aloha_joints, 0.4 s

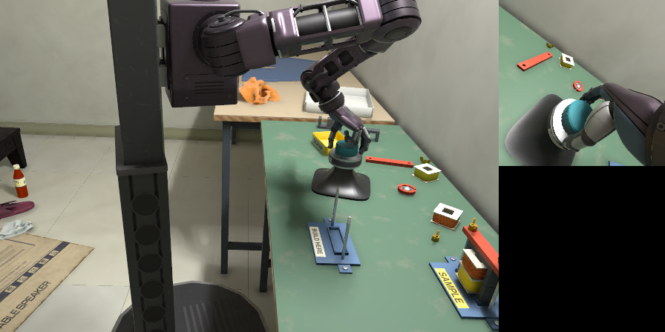R joints 108 19 -134 132 -126 81 -30, 408 -85 911, -1 1 -100, 87 -50 -1, 66, tips 13 0 105, 20 79 105, 5 78 105, -9 34 55, -18 33 48. Torso joints 675. Base. Camera -136 -960 1338, 27 85 -44, 96 -29 4
[1.887, 0.340, -2.335, 2.299, -2.191, 1.411, -0.529, 0.82, 0.013, 0.000, 0.105, 0.020, 0.079, 0.105, 0.005, 0.078, 0.105, -0.009, 0.034, 0.055, -0.018, 0.033, 0.048, 0.675, 0.000, 0.000, 0.000]

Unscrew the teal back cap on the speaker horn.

[1.962, 0.090, -2.397, 1.957, -1.461, 1.368, -0.053, 0.81, 0.013, 0.000, 0.105, 0.020, 0.079, 0.105, 0.005, 0.078, 0.105, -0.009, 0.034, 0.056, -0.018, 0.033, 0.049, 0.674, 0.000, 0.000, 0.000]
